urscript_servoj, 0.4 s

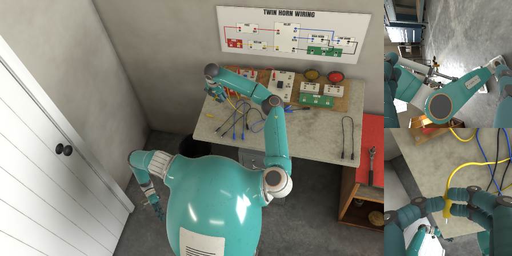R joints 130 21 -65 69 -92 99 6, 521 127 975, 15 6 -99, -31 -95 -10, 3, tips 0 -12 129, 12 7 130, -12 9 131. L joints 46 56 -112 53 -20 70 -1, 23 370 455, -68 -63 -38, 24 29 -93, 126, tips 0 75 145, 12 -74 147, -12 -74 147. Torso joints 362. Base. Camera -509 -291 2340, 50 29 -82, 29 -94 -16
servoj([2.2644, 0.3624, -1.1262, 1.2123, -1.5973, 1.7249, 0.0981]) # right
rq_move(249) # right
set_thumb([0.000, -0.012, 0.129]) # right
set_index([0.012, 0.007, 0.130]) # right
set_middle([-0.012, 0.009, 0.131]) # right
servoj([0.7965, 0.9746, -1.9577, 0.9226, -0.3548, 1.2139, -0.0216]) # left
rq_move(0) # left
set_thumb([0.000, 0.075, 0.145]) # left
set_index([0.012, -0.074, 0.147]) # left
set_middle([-0.012, -0.074, 0.147]) # left
set_torso([0.362])
set_base([0.000, 0.000, 0.0000])

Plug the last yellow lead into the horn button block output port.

servoj([2.3310, 0.4282, -1.1629, 1.4021, -1.6732, 1.7365, -0.2941]) # right
rq_move(255) # right
set_thumb([0.000, 0.001, 0.121]) # right
set_index([0.012, -0.003, 0.123]) # right
set_middle([-0.012, -0.003, 0.124]) # right
